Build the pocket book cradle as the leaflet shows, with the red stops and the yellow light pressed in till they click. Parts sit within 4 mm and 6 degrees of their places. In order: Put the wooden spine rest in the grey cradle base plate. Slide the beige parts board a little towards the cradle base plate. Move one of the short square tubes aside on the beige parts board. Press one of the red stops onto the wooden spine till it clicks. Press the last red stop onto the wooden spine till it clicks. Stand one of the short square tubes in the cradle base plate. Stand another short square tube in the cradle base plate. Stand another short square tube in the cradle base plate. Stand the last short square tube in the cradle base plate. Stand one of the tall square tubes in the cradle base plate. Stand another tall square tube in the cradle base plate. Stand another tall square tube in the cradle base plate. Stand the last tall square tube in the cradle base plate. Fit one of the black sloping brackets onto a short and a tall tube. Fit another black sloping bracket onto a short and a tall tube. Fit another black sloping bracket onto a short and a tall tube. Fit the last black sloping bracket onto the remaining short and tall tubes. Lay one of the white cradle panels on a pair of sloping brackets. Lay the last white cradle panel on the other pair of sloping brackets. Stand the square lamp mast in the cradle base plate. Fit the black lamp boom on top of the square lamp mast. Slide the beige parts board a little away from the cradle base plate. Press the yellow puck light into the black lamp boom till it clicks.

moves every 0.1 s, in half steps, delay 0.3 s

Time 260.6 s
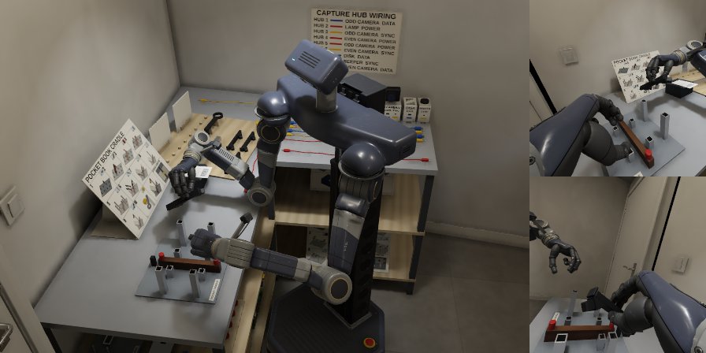C536 R421760582510567426452438437006t515534625i524554626m507556626r490543556l478542551e483792625 L443760525495581559588532464037t515479624i524427625m506427625r490460566l479461559e533772489

R562484464477470498500 L464464566498536502500
R561484466479472498500 L465468564498534502500
R553486469481476498500 L481492559500524502500
R542488476485480499500 L497518547500512502500e483498518
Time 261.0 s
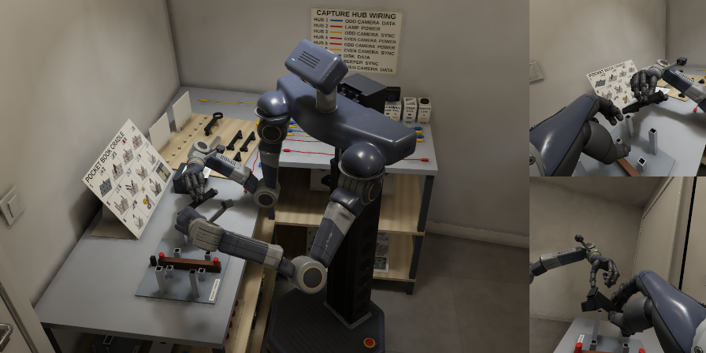C536 R434757572528554420466428440006t515534625i524554626m507556626r490543556l478542551e487793623 L435752539510581557574533441038t515479625i524427625m506427625r490460567l479461559e516761490

R524492487492488500500 L503520526500504502500
R509496494 L503508507
L504500499500500500500
hold
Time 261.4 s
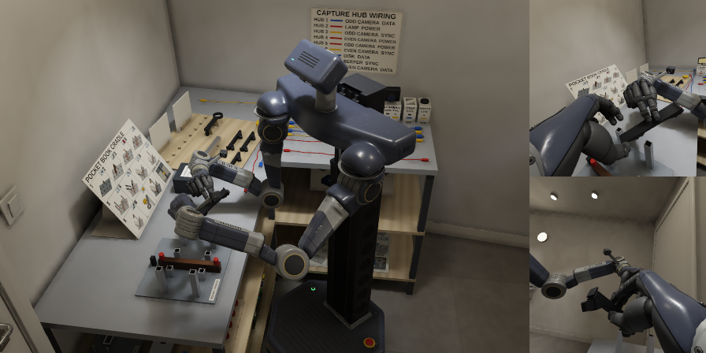C536 R444754567541544420474421444006t515534625i524554626m507556626r490543556l478542551e492794623 L432751550518582555564533430038t515480624i524427625m506427625r490460567l479461559e505754495

Rt504516495m499492496 L502498500
L503502504
L507516513502500500500
L510530520
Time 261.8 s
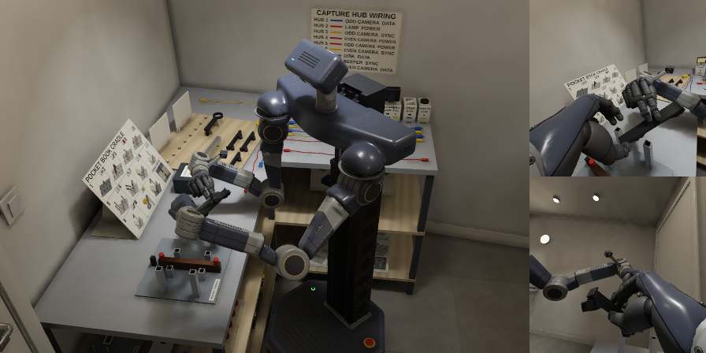C536 R445753566542543420475421444006t515534625i524554626m507556626r490543556l478542551e492794623 L432752551518582555563533430038t515480624i524427625m506427625r490460567l479461559e505755495

L510530522502500500500
L508524519
L507522517
L507518513
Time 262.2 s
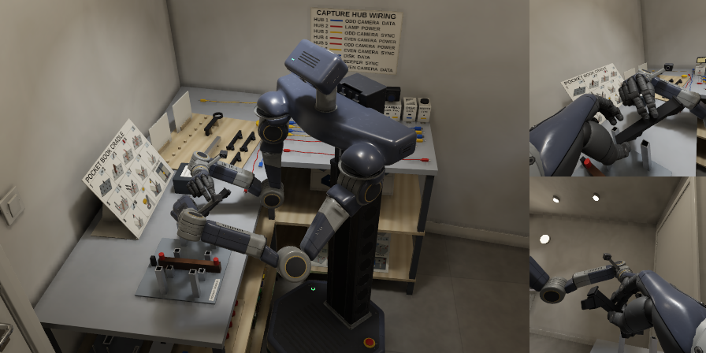C536 R445753566542543420475421444006t516534625i524555626m507555625r490543556l478542551e492794623 L433756554518581555563534430038t515480624i524427625m506427625r490460567l479461559e506757496

L505510507
hold
Rt502516495i498492497m499494497
Lt500496500i500504500m500503500
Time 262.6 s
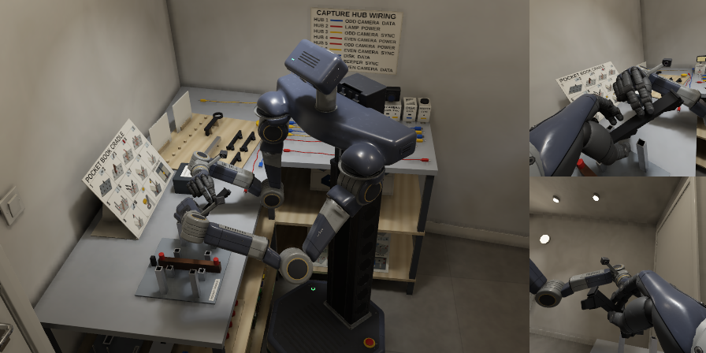C536 R445753566542543420475421444006t516534625i524555626m507555625r490543556l478542551e492794623 L434761557518581556563534430038t515480624i524427625m506427625r490460567l479461559e508761498

Lt500495500i500505500m500504500
Lt500495500i500505500m500504500
Lt500496500i500505500m500504500
Lt500496500i500505500m500504500
Lt500496500i500505500m500504500
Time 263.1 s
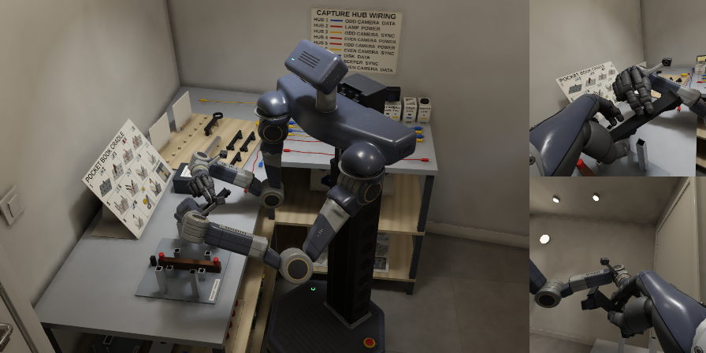C536 R445753566542543420475421444006t516534625i524555626m507555625r490543556l478542551e492794623 L434761557518581556563534430033t515477624i524430625m506429625r490460567l479461559e508761498

Lt500496500i500505500m500504500
Lt500496500i500505500m500504500
Lt499496500i500501500m501504500
Lt499501500m501504501
